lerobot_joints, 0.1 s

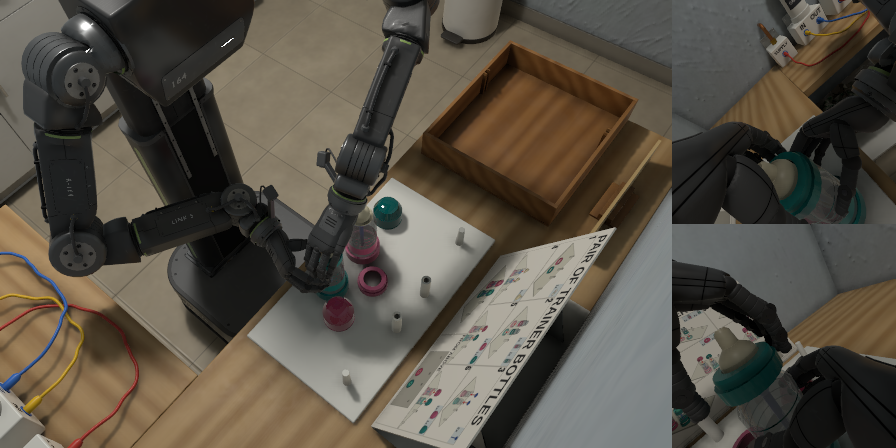R joints 9 35 -61 114 -50 -66 165, 466 -93 85, 76 55 -34, 59 -81 0, 51, tips 13 8 105, 18 71 105, 4 72 105, -10 71 102, -23 67 92. L joints 92 13 -116 89 106 -30 -22, 471 -88 136, 1 1 -100, -6 100 1, 71, tips 13 3 104, 18 -81 105, 4 -81 105, -11 -82 102, -23 -82 89. Torso joints 800. Base. Camera 863 -430 1074, -38 36 -85, 76 65 -6
{"right_j1.pos": 9.4, "right_j2.pos": 35.1, "right_j3.pos": -61.5, "right_j4.pos": 113.6, "right_j5.pos": -49.8, "right_j6.pos": -65.6, "right_j7.pos": 164.6, "right_grip.pos": 63, "right_thumb_x.pos": 12.5, "right_thumb_y.pos": 8.3, "right_thumb_z.pos": 104.8, "right_index_x.pos": 17.8, "right_index_y.pos": 71.3, "right_index_z.pos": 105.1, "right_middle_x.pos": 3.7, "right_middle_y.pos": 71.7, "right_middle_z.pos": 105.3, "right_ring_x.pos": -10.1, "right_ring_y.pos": 70.7, "right_ring_z.pos": 102.0, "right_little_x.pos": -23.4, "right_little_y.pos": 67.0, "right_little_z.pos": 92.1, "left_j1.pos": 92.1, "left_j2.pos": 13.1, "left_j3.pos": -115.8, "left_j4.pos": 88.7, "left_j5.pos": 106.4, "left_j6.pos": -29.7, "left_j7.pos": -22.1, "left_grip.pos": 88, "left_thumb_x.pos": 12.6, "left_thumb_y.pos": 2.7, "left_thumb_z.pos": 104.4, "left_index_x.pos": 18.0, "left_index_y.pos": -81.0, "left_index_z.pos": 105.3, "left_middle_x.pos": 3.7, "left_middle_y.pos": -81.3, "left_middle_z.pos": 105.2, "left_ring_x.pos": -10.6, "left_ring_y.pos": -81.6, "left_ring_z.pos": 102.2, "left_little_x.pos": -23.0, "left_little_y.pos": -81.6, "left_little_z.pos": 88.9, "t1.pos": 799.8, "forward.pos": 0.0, "left.pos": 0.0, "turn_left.pos": 0.0}

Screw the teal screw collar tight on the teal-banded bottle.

{"right_j1.pos": 9.4, "right_j2.pos": 35.1, "right_j3.pos": -61.5, "right_j4.pos": 113.5, "right_j5.pos": -49.8, "right_j6.pos": -65.5, "right_j7.pos": 164.5, "right_grip.pos": 45, "right_thumb_x.pos": 15.5, "right_thumb_y.pos": 49.6, "right_thumb_z.pos": 91.8, "right_index_x.pos": 17.5, "right_index_y.pos": 46.9, "right_index_z.pos": 100.2, "right_middle_x.pos": 3.3, "right_middle_y.pos": 58.1, "right_middle_z.pos": 102.3, "right_ring_x.pos": -10.4, "right_ring_y.pos": 64.0, "right_ring_z.pos": 102.0, "right_little_x.pos": -23.4, "right_little_y.pos": 66.8, "right_little_z.pos": 92.1, "left_j1.pos": 97.6, "left_j2.pos": 11.6, "left_j3.pos": -122.5, "left_j4.pos": 95.6, "left_j5.pos": 79.9, "left_j6.pos": -23.0, "left_j7.pos": 21.7, "left_grip.pos": 88, "left_thumb_x.pos": 12.7, "left_thumb_y.pos": 2.6, "left_thumb_z.pos": 104.4, "left_index_x.pos": 18.0, "left_index_y.pos": -81.0, "left_index_z.pos": 105.3, "left_middle_x.pos": 3.7, "left_middle_y.pos": -81.0, "left_middle_z.pos": 105.2, "left_ring_x.pos": -10.5, "left_ring_y.pos": -81.9, "left_ring_z.pos": 102.1, "left_little_x.pos": -22.9, "left_little_y.pos": -81.8, "left_little_z.pos": 88.8, "t1.pos": 799.9, "forward.pos": 0.0, "left.pos": -0.1, "turn_left.pos": 0.0}
